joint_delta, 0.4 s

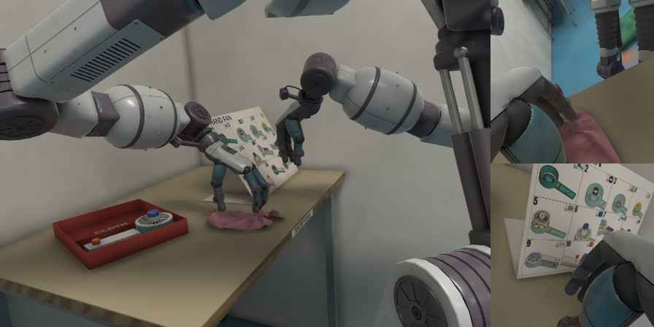R joints 48 24 -56 126 12 -98 54, 537 43 144, 0 0 -100, 98 17 0, 32, tips 21 32 154, 30 84 155, 6 84 154. L joints 59 60 -68 110 102 -72 -83, 460 221 55, -3 -2 -100, 52 86 -3, 76, tips 21 -10 153, 30 -106 155, 6 -106 155. Torso joints 525. Base. Camera -432 378 358, 96 -20 -21, -22 -97 -8

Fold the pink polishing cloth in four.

R500500500500500500500501t500500500i500500500m500500500 L480487495474492512477501t500500500i500500500m500500500 B500500500
